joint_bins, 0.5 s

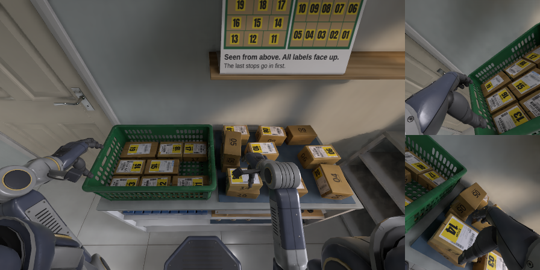R joints -1 -6 -1 126 -1 -83 1, 393 -185 178, 0 0 -100, 100 2 0, 96, tips 15 -8 124, 21 102 125, 4 102 125, -13 103 122, -28 102 104. L joints 91 18 -42 124 45 -91 -24, 386 386 279, 25 0 -97, -97 -1 -25, 92, tips 15 6 124, 21 -100 125, 4 -100 125, -12 -101 121, -28 -99 105. Torso joints 652. Base. Head 0 50. Camera 109 1 749, 64 0 -77, 0 -100 0

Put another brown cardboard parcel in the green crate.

128 109 128 108 128 167 128 253 128 128 128 128 128 128 128 128 128 128 128 128 128 128 128 128 128 128 128 128 128 128 243 128 128 128 128 128 128 128 128 128 128 128 128 128 128 128 128 128 128 128 128 128
